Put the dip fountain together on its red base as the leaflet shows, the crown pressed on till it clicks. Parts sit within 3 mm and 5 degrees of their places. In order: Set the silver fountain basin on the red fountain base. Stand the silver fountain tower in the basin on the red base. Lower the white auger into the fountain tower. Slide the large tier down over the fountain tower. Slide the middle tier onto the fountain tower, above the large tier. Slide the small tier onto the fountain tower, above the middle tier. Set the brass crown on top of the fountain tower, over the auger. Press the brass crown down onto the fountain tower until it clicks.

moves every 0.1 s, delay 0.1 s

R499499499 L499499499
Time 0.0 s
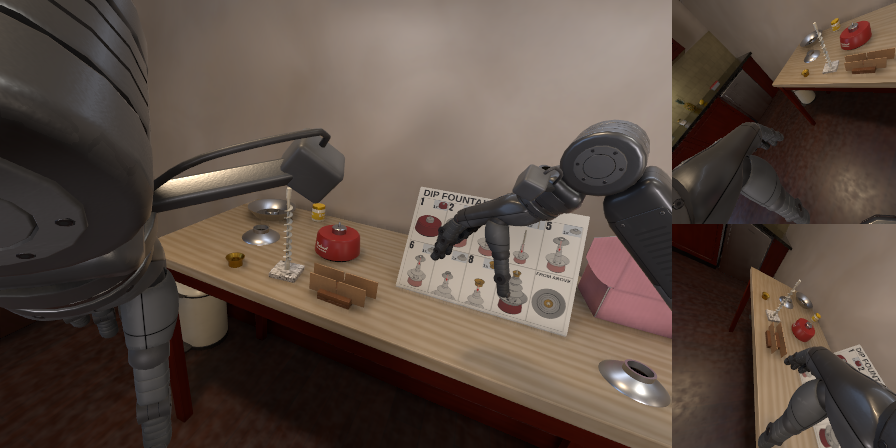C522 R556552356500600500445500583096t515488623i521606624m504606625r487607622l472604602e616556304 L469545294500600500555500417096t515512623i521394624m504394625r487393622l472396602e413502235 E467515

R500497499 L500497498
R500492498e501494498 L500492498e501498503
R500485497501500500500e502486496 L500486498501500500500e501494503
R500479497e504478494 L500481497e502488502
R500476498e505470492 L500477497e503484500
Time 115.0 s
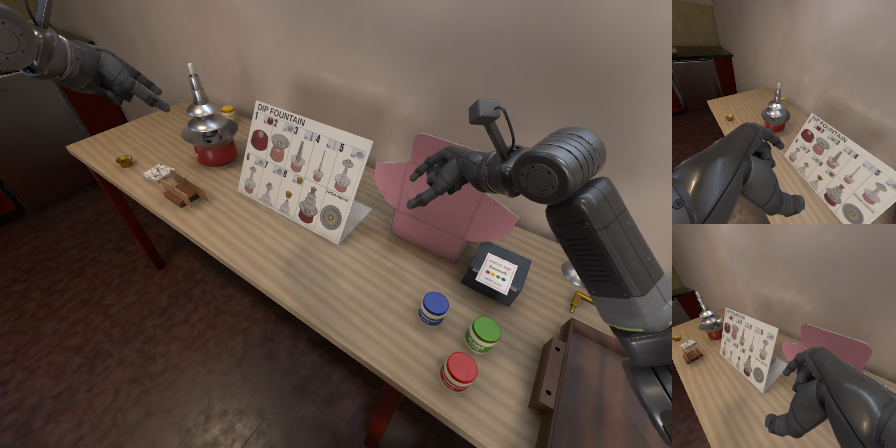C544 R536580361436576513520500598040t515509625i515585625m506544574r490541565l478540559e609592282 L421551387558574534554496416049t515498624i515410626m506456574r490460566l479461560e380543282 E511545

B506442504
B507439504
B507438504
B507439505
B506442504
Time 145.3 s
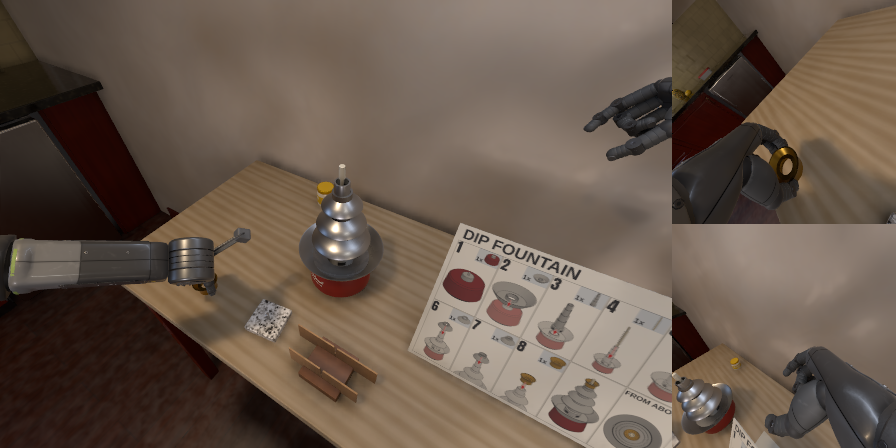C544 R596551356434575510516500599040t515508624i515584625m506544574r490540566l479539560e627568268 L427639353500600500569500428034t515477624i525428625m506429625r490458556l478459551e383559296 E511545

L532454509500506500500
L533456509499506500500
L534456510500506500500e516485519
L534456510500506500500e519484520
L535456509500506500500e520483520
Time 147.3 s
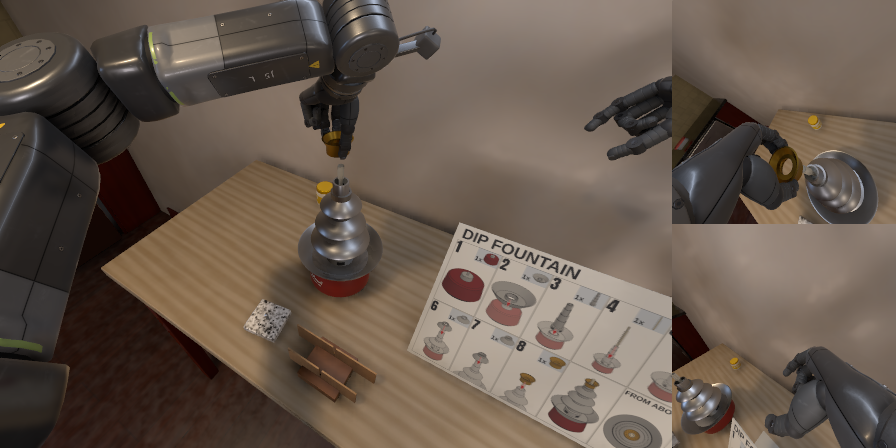C544 R596551355434575510516500599040t515508624i515584625m506544574r490540566l479539560e627567268 L501565372500600500537500407034t515477624i525428625m506429625r490458556l478459551e435528325 E511545

L500516500
hold
hold
hold
hold
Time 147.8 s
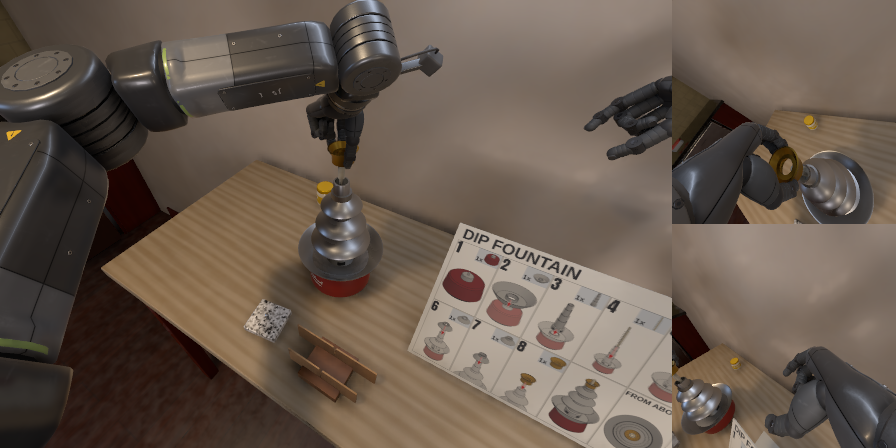C544 R596551355434575510516500599040t515508624i515584625m506544574r490540566l479539560e627567267 L502570372500600500535500406034t515477624i525428625m506429625r490458556l478459551e435530326 E511545

hold
L498499499
L496499499
hold
hold
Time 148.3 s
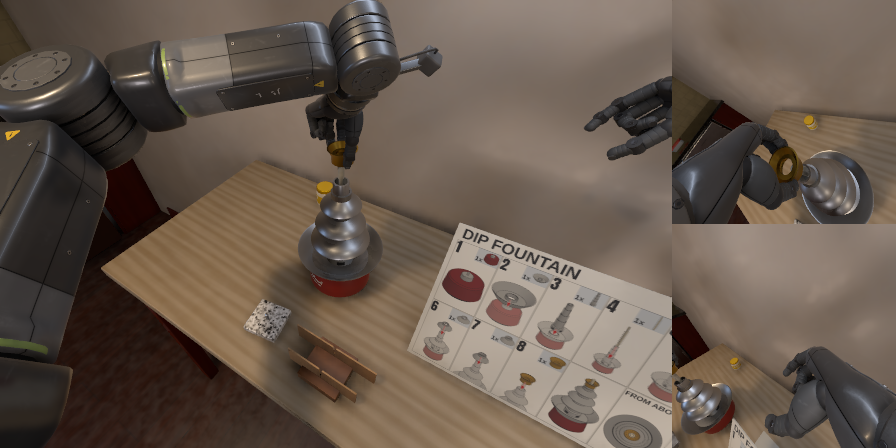C544 R596551355434575510516500599040t515508624i515584625m506544574r490540566l479539560e627567267 L501570372501600500536500407034t515477624i525428625m506429625r490458556l478459551e434530326 E511545

L499499499
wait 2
L499504499501500503500
L499508499502500505500
L501514498503500507500
L502517497504500508500
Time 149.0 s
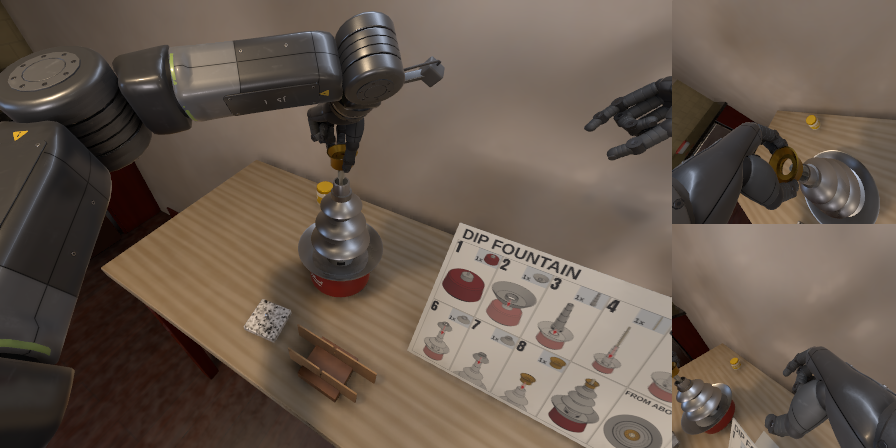C544 R596551355434575510516500599040t515508624i515584625m506544574r490540566l479539560e627567268 L502573372494600502535504407034t515477624i525428625m506429625r490458556l478459551e437530326 E511545

L503519497505500510500
L503516497506500511500e520497501
L501510498504500508500e515496500
Le505496499
hold
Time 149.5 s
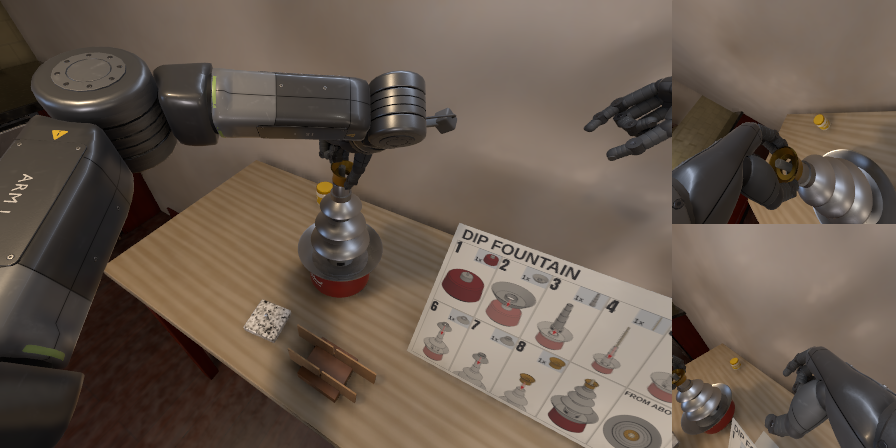C544 R596551355434575510516500599040t515508624i515584625m506544574r490540566l479539560e627568267 L502580372480598509534515407034t515477624i525428625m506429625r490458556l478459551e443530327 E511545

hold
hold
L499500499502500500500
L499502498503500501500
L498502498
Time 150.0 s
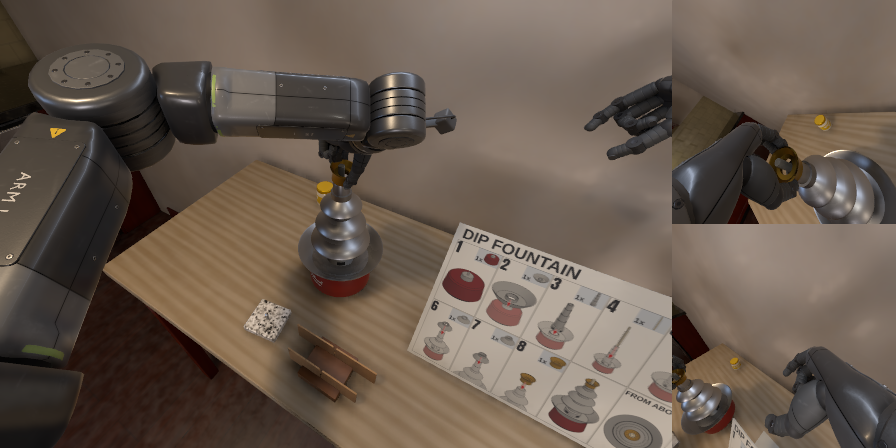C544 R596551355434575510516500599040t515508624i515584625m506544574r490540566l479539560e627567268 L502581372479597511534518408034t515477624i525428625m506429625r490458556l478459551e443530327 E511545

L497502499t504474493i497516496m499514495r500499500
L496501500
L496501500
L497502500499500498500
L497503500498500495500
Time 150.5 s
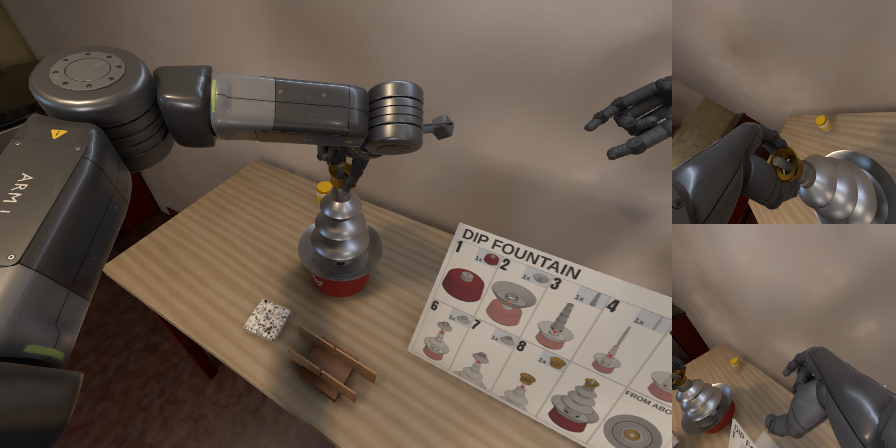C544 R596551355434575510516500599040t515508624i515584625m506544574r490540566l479539560e627567268 L501582372480597511534517408034t517478624i524428625m505430625r490457556l478459551e442530327 E511545

L496503500496500490500
L495502500495500487500
L496501500496500491500
Lt501474492
hold
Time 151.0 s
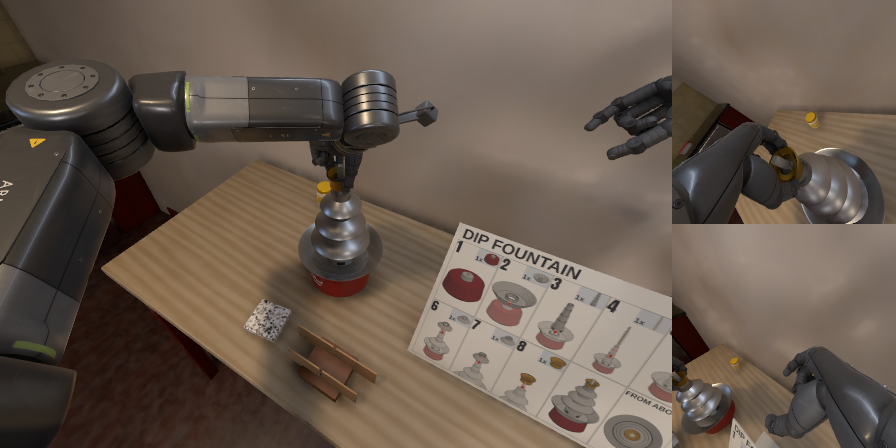C544 R596550355434575510516500599040t515508624i515584625m506544574r490540566l479539560e627567268 L501584372494600505536507407034t517478624i523428625m505430625r490457556l478459551e436533327 E511545

hold
hold
hold
L498498499t501481496i499511498m501509497
Lt500495499i500503499m500503499
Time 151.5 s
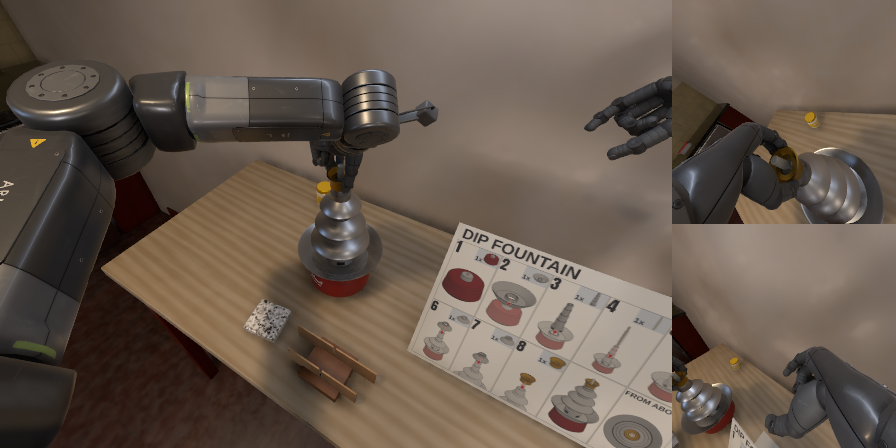C544 R596551355434575510516500599040t515508624i515584625m506544574r490540566l479539560e627567267 L501584372494600505536507407034t516478624i524428625m506429625r490457556l478459551e436533327 E511545

Lt500501500i500499500m500499500
Lt500501500i500499500m499499500
Lt500501500i499498500m500498500
Lt500502500i499498500m500498500
Lt500506500i500494500m500494500r500501502l500501501
Lt500511500i500490500m500489500l500501503
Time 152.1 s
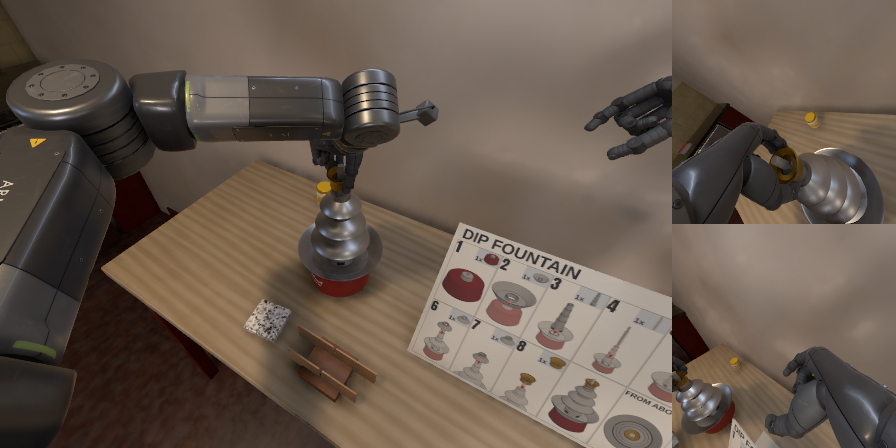C544 R596551355434575510516500599040t515508624i515584625m506544574r490540566l479539560e627567268 L501583372494600505536507407040t516481624i523425625m505426625r490457556l478459551e436533327 E511545

Lm501491500r500502506l501502506
Lt499506500m501494500r500501504
hold
Lt499500500i500501500r500500502l500500502
L499498499t500501500i500499500m500499500r500500502l500500502
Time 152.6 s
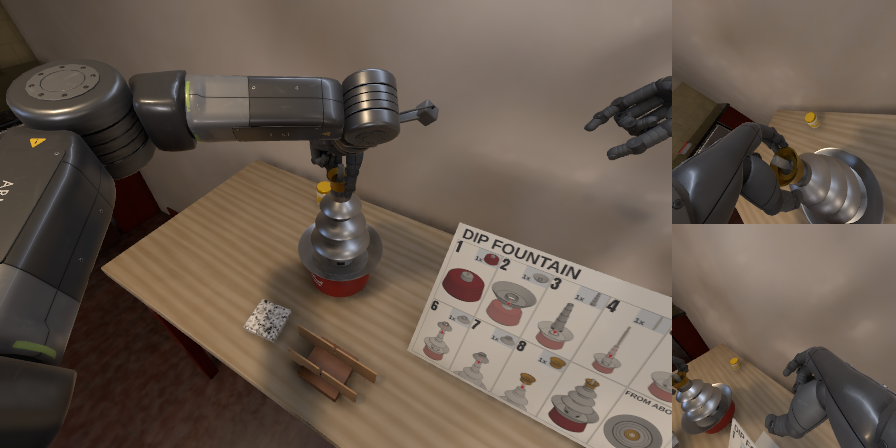C544 R596551355434575510516500599040t515508624i515584625m506544574r490540566l479539560e627567268 L501583372494600505536507407060t515491624i523416625m506416625r490459562l479461557e436533327 E511545

L499496499r500500502
L498493499499500499500m500499500r500500502l500500502
L498489499498500497500r500500502
L498484500497500496500l501500501
L498481501496500495500r500501501
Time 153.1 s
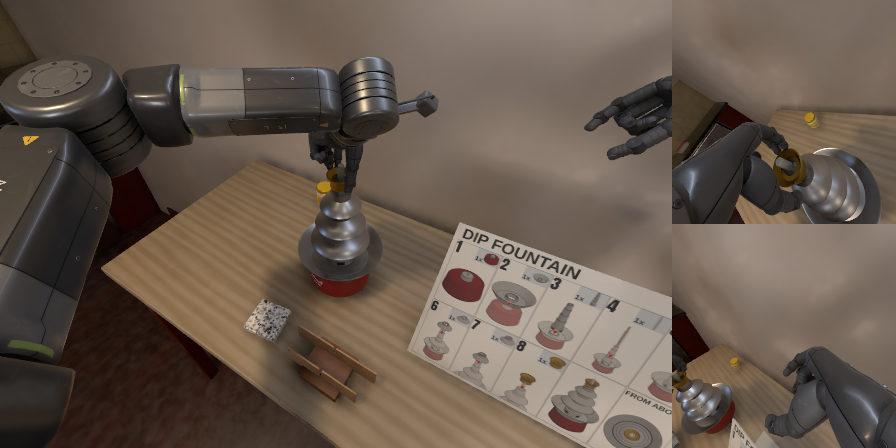C544 R596551355434575510516500599040t515508624i515584625m506544574r490540566l479539560e627567268 L501579372497600503536503407062t515492624i523415625m506415625r490459565l478461559e435531326 E511545

L497485500497500496500r500501501
hold
L499498499
hold
hold
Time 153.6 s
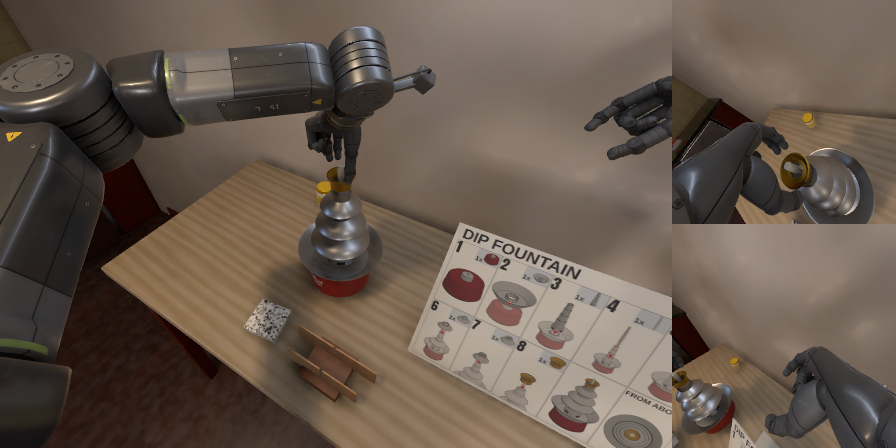C544 R596551355434575510516500599040t515508624i515584625m506544574r490540566l479539560e627567268 L501576372501600500536500407062t515492624i523415625m506415625r490460566l479461560e434530326 E511545

L499500499t500495500i500504500m500504500
L499501499500500501500t500490500i500510500m500509500
Lt500487500i500512500m500512500
L498500499t500489500i500512500m500512500
L498500499t500491500i500505500m500505500
